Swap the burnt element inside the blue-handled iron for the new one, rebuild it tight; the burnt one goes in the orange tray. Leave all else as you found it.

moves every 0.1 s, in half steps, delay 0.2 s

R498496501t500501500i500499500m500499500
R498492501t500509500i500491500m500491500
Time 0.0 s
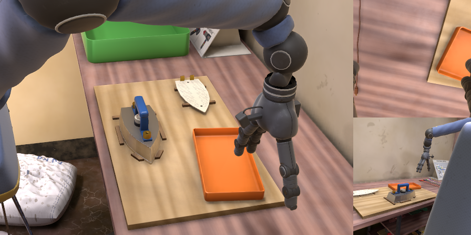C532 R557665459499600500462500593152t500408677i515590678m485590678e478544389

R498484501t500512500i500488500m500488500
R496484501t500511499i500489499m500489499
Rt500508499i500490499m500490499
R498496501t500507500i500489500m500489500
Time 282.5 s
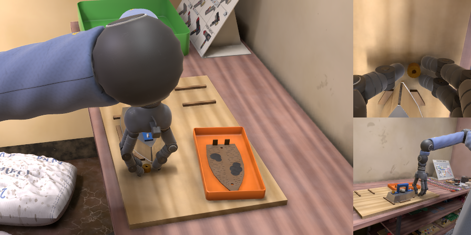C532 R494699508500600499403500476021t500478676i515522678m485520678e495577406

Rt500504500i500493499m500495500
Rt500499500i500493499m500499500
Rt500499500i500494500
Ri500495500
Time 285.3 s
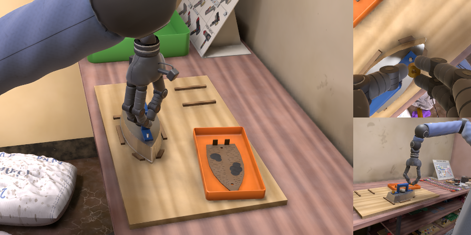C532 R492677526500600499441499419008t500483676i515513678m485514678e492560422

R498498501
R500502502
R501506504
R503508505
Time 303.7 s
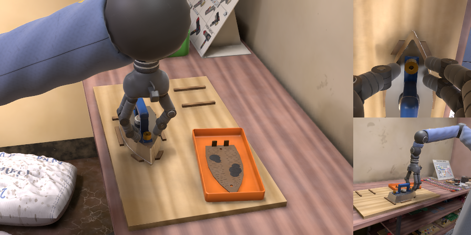C532 R491686527500600500403500475034t500471677i515527678m485528678e497568422

R498498467
R505498462
R506498465
R510498476t500507499
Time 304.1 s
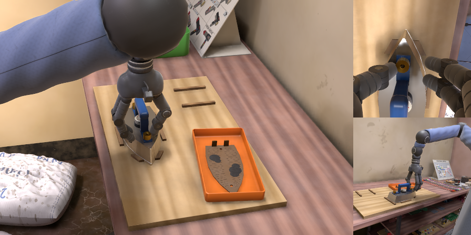C532 R489686525500600500403500475039t500466678i515527678m485528678e496567422

R515498508498500500500t500506499
R514498538t500502499
R494498550
R472498539t500499500e508492537
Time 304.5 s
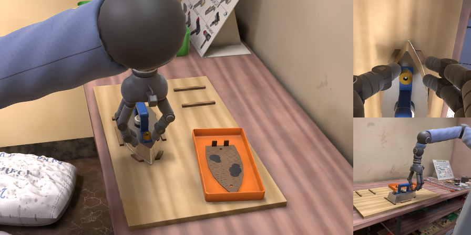C532 R492686524500600500403500475033t500472676i515527678m485528678e497568420

R471496510
R484496482
R498498467
R504498464
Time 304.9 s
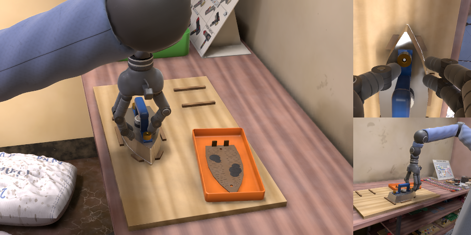C532 R488686527500600500403500475035t500469677i515527678m485528678e497567424

R506500465
R508498475t500507499
R515498506t500507499
R518496535t500503499e509496531
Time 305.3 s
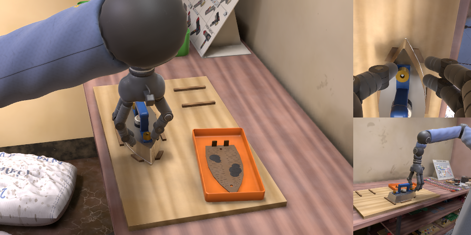C532 R490686521500600500403500475036t500469677i515527678m485528678e496568418

R512498536t500499500e508492529
Re504500509
hold
hold
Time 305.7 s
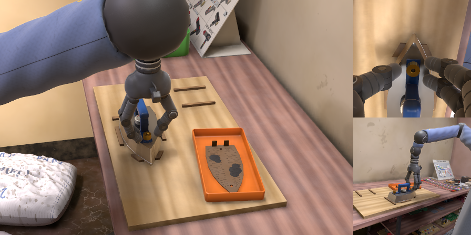C532 R493686526500600499403500475033t500472676i515527678m485528678e497568422

hold
hold
R500498502500466500500
R498498501500434500500e497496497
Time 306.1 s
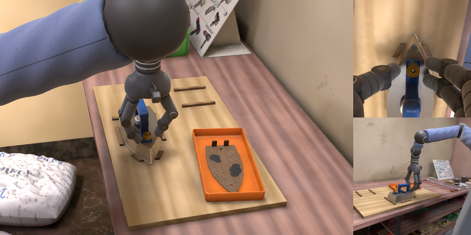C532 R493686525500600500403500475034t500471677i515527678m485528678e497568422

R498498501500420500500
R498496501500422498500
R499498504500438498500
R499498506500460500500
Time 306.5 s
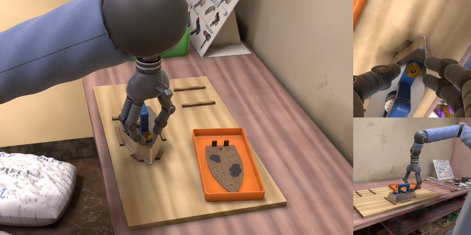C532 R493686525500600500423499436034t500471677i515527678m485528678e496567422

R499498506500482500500e500498500
R498498501500494500500
hold
hold
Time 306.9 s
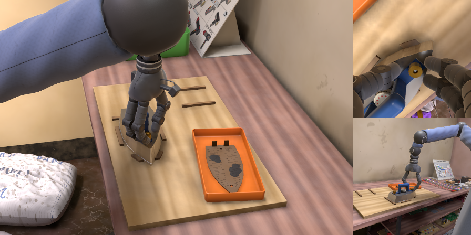C532 R493687526500600500442500419034t500471677i515527678m485528678e496566423

hold
hold
Rt500505500i500495500m500494500
hold
Rt500505500i500495500m500494500
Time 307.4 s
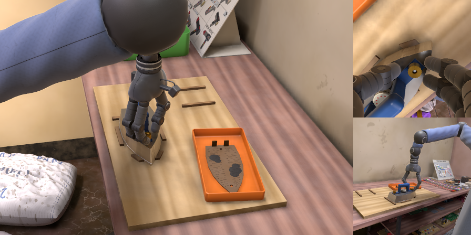C532 R493687526500600500442500419034t500471677i515527678m485528678e496566423

Rt500505500i500495500m500494500
Rt500505500i500495500m500494500
Rt500505500i500495500m500494500
Rt500505500i500495500m500494500
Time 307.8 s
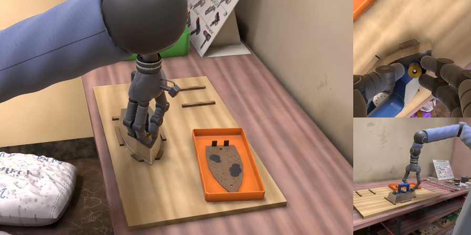C532 R493687526500600500442500419018t500479677i515520678m485519678e496566423

Rt500505500i500495500m500495500
Rt500504500i500495500m500499499
Rt500505498i500497499m500494498
Rt500510496i500493497m500490496
Rt500511495i500492496m500489496
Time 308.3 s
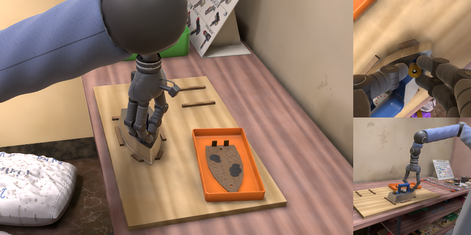C532 R493687526500600500442500419009t500484677i515516678m485516679e496566423

R498496501500512500500t500511495i500491496m500489496
R500496502500536500500
R500496502500554500500
R498496501500560500500t500512495i500490497m500487496e502508492
R498496501500560500500t500514494i500489496m500485494
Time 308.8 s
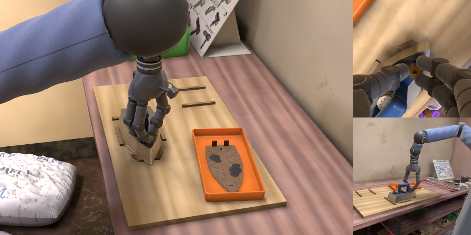C532 R494687526500600500426499433008t500485676i515515678m485516679e497567422

R498496501500560500500t500516493m500483493
R498496501500546500500t500515493i500492496m500483493
R497496503502524499500t500514494i500494497m500484494
Rt500513494i500496498m500485494
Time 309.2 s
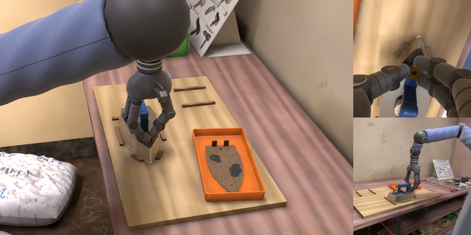C532 R494687525499600499406499467006t500485676i515511677m485517679e497568422

Ri500497499
R497498503500500500500t500513495m500484494
Rt500506497i500498499m500492497
Rt500499500i500499500m500499500
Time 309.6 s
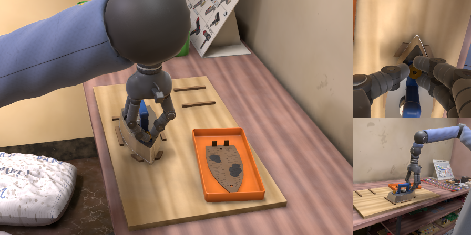C532 R494687525500600500405500470006t500485676i515511677m485517679e497569421

Rt500498500i500501500m500501500
Rt500497500i500503500m500503500
Rt500497500i500504500m500504500
Rt500493500i500510500m500508499
Rt500493500i500512501
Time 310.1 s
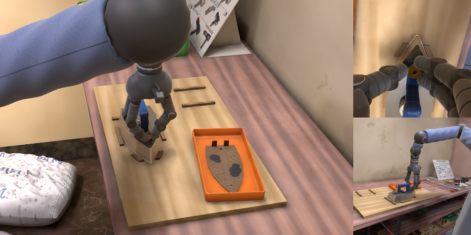C532 R494687525500600500405500470011t500482676i515513677m485519679e497569421

Ri500513501m500504499
Rt500497500i500510501
Ri500502501m500499500
Ri500498500m500499500
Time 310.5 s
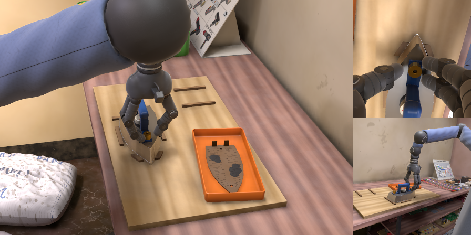C532 R494687526500600500405500470029t500475676i515527678m485526678e497569421

hold
Ri500498500
hold
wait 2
R498496500
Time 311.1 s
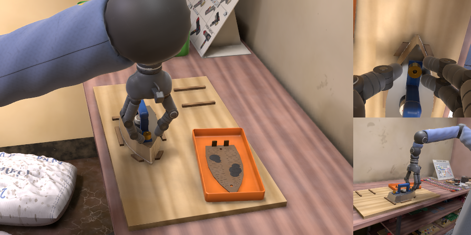C532 R494687526500600500405500470028t500474676i515525678m485525678e497569421

hold
R496496499
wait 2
R498498501
R498498501500496500500e498496500
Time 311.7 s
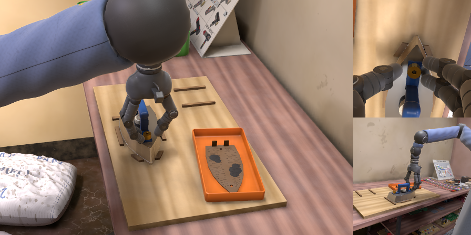C532 R494686525500600500405500470028t500474676i515525678m485525678e497569421

R498498501500470500500
R498498501500442498500
R498498501500428498500
R498496501500428500500e496494499
R495496503498444500500
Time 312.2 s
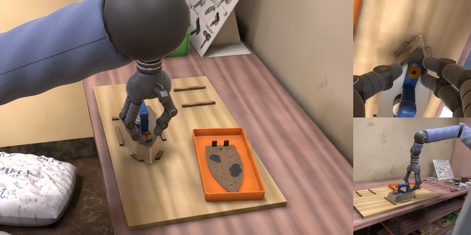C532 R494687525500600500413500451028t500474676i515525678m485525678e497568421

R494496507499464498500
R495496505500482498500
hold
hold
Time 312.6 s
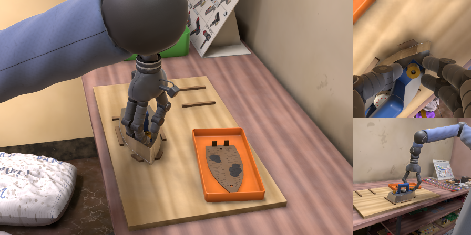C532 R493686526500600500440500420028t500474676i515525678m485525678e496566423

hold
Rt500504500i500496500m500495500
Ri500495500
Rt500504500i500495500m500494500
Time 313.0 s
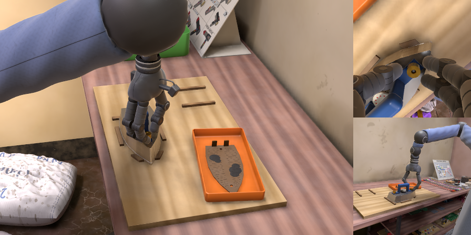C532 R493686526500600500442500419028t500474676i515525678m485525678e496566422

Rt500504500i500495500m500494500
Rt500504500i500495500m500494500
Rt500504500i500495500m500494500
Rt500504500i500495500m500494500
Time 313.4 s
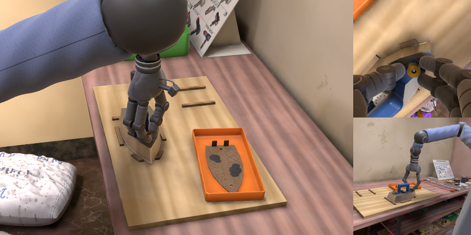C532 R493686526500600500442500419016t500479676i515519678m485518678e496566422

Rt500499500i500495500m500499499
Rt500499500i500495500
Rt500504499i500497499m500494498
Rt500512495i500492496m500488496
Rt500513495i500492496m500488496
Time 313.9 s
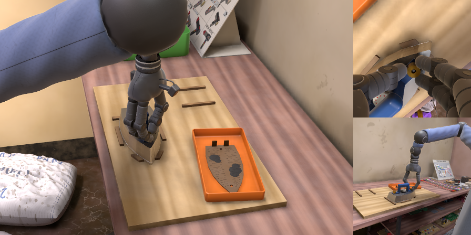C532 R493686526500600500442500419011t500481677i515513679m485515678e496566422

R498498501500504500500t500514494i500490495m500487495
R498496501500524500500m500486495
R498496501500546500500
R498496500500556500500t500514495e501506496
R500496500500558500500i500491497
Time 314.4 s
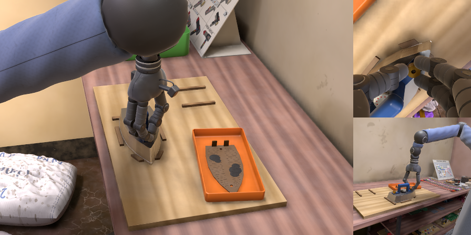C532 R493686526500600500433500426007t500483676i515512677m485514678e497567422

R498496500500560500500
R498498500500556500500m500485494
R498498500500536500500t500515493i500490496m500483492
Rt500517492i500490495m500480491
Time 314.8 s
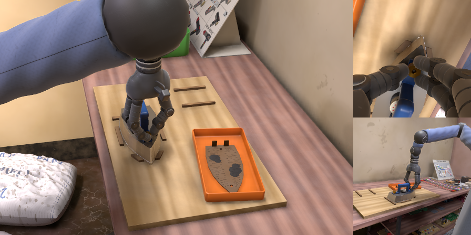C532 R493686526500600500408500460006t500484676i515511677m485515679e497568421

Rt500519491i500489495m500478490
hold
Rt500514494i500492497m500483493
Rt500505498i500497499m500494498
Rt500499500i500501500m500501500
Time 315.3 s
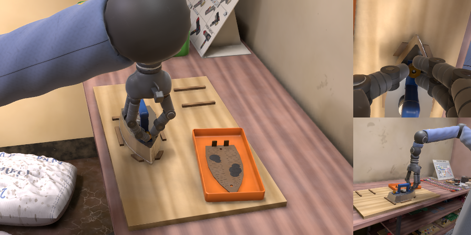C532 R493686525500600500405500469007t500483676i515511678m485516679e497569421

Rt500498500i500502500m500502500
Rt500497500i500503500m500504500
Rt500496500i500504500m500505500
Rt500491500i500513500m500510499
Rt500494500i500514500m500507499
Ri500510500m500504499
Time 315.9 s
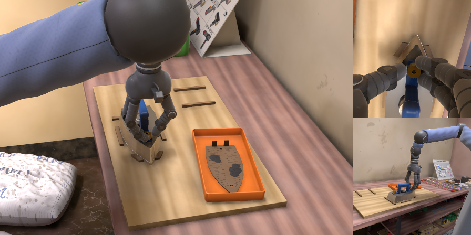C532 R493686525500600500405500470018t500478676i515516678m485522679e497568421

Ri500503500m500500499
hold
Rm500499500
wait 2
R498498501500474500500e496494501
R498498501498446500500
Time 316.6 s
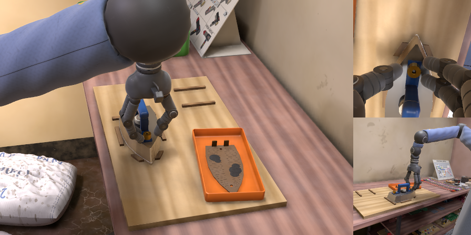C532 R493686525500600500405500470028t500474676i515525678m485525678e497568421

R498496501500434500500
R497496503500436500500
R497498503500448498500
R497498505500464498500e497494503
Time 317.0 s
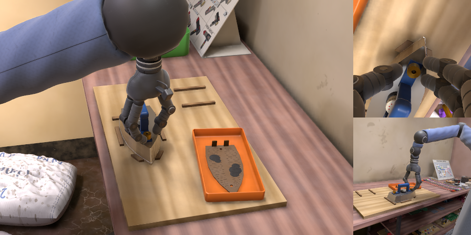C532 R493686526499600500425499434028t500474676i515525678m485525678e497567422

R495498505500482500500
R495496503500494500500
hold
hold
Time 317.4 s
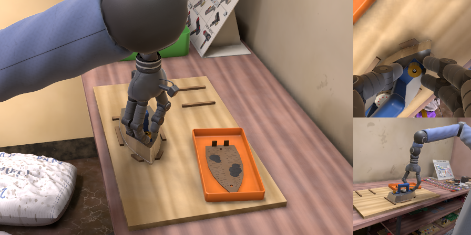C532 R493686526500600500438500422028t500474676i515525678m485525678e496565423

Rt500504501i500496501m500495500
hold
Rt500505500i500496500m500495500
Rt500506500i500494500m500495500
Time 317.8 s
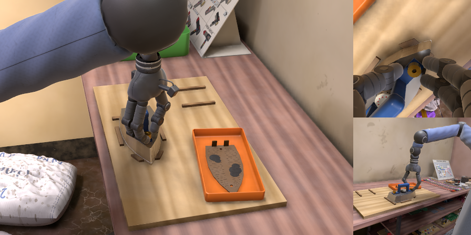C532 R493686526500600500438500422024t500476677i515524678m485523678e496566423

Rt500506500i500494500m500495500
Rt500505500i500495500m500495500
Rt500506500i500494500m500495500
Rt500500499i500494500m500499500
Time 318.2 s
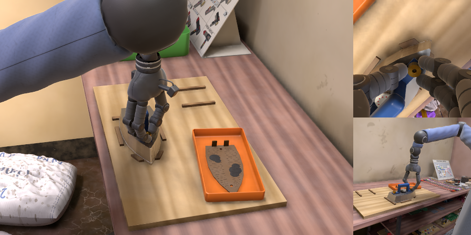C532 R493686526500600500438500422012t500482677i515517678m485517678e496566423

Rt500508496i500494497m500494497
Rt500516493i500489495m500488495
Rt500520491i500487494m500486494
hold
R498496501500508500500
R498496501500524500500i500486494m500487495
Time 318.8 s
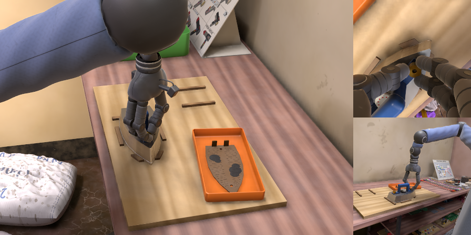C532 R493687526500600500438500422007t500485676i515515678m485514678e496566423

R498496500500536500500t500519491m500486494
R498496500500540498500t500521490i500485493m500484493
R498496501500534498500
R498496501500524500500m500482493
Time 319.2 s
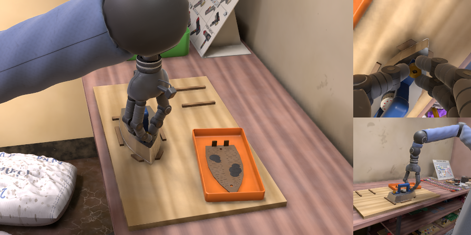C532 R493687526500600499425499434007t500485676i515514678m485515678e497566423

R497496503502518500500t500520491m500481492
R498496501502516500500
R496496501500514500500e499500494
R496496501500514500500t500519491i500488495
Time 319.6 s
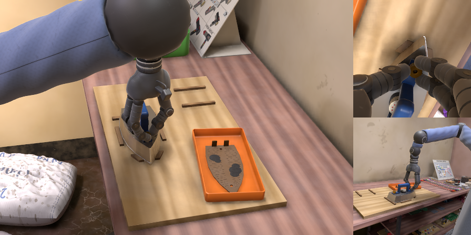C532 R494687526500600500415500448005t500486676i515513677m485516678e497567423

R498496501500510498500
R498496501500506498500
hold
hold
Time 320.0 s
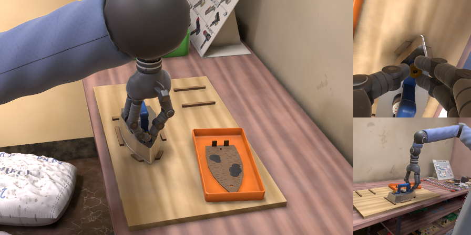C532 R494686526500600500411500455006t500486676i515512677m485516678e497567422

Rt500515493i500491496m500485494
Rt500505498i500497499m500495498
Rt500499500i500501500m500501500
Rt500498500i500502500m500502500
Rt500497500i500503500m500503500
Rt500496500i500504500m500504500
Rt500491500i500510500m500509500
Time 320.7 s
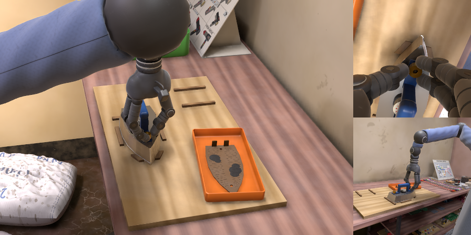C532 R494686526500600500411500455011t500483676i515515677m485518678e497567422

Ri500511500
Ri500509500m500504499
Ri500503500m500500499
Ri500499501
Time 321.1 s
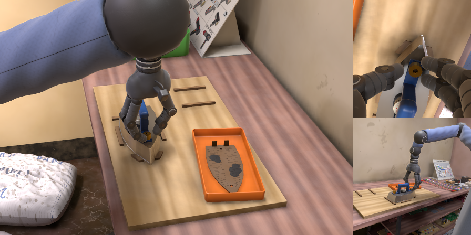C532 R494686526500600500411500455027t500475676i515524677m485526678e497567422

Rm500499500
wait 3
R496498501500464500500
R496498501500432500500e497498497
R495498503500434500500
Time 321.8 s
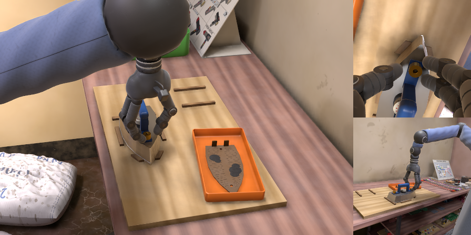C532 R494686526500600500411500454027t500474676i515525678m485525678e497567422

R495496503500458500500
R495496503500480498500
hold
R498496501500500500500
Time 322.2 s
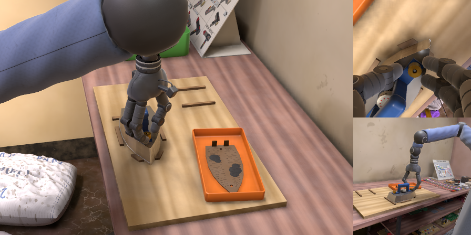C532 R493686526500600500435500424027t500474676i515525678m485525678e496566423

hold
hold
Rt500504500i500495499m500497500
Rt500505500i500494499m500496500
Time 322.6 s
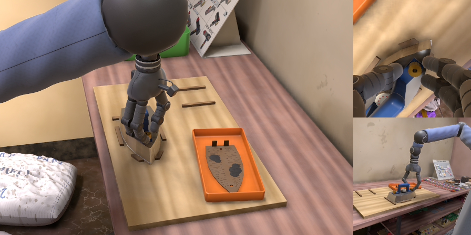C532 R493686526500600500438500422027t500474676i515525678m485525678e496566423

Ri500494500m500496500
Rt500505500i500495500m500496500
Rt500505500i500496500m500496500
Ri500495500m500496500
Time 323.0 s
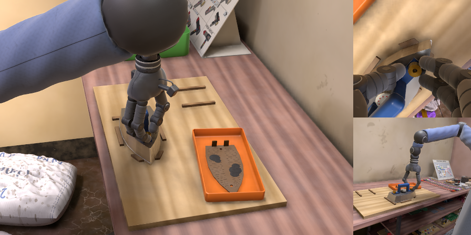C532 R493686526500600500437500422017t500480676i515518678m485521678e496566423

Rt500505500i500499500m500496500
Rt500499500m500496500
Rt500499500i500501499m500496500
Rt500504498i500496498m500498499
Rt500513495i500490497m500493497
Rt500517494i500487496m500490496
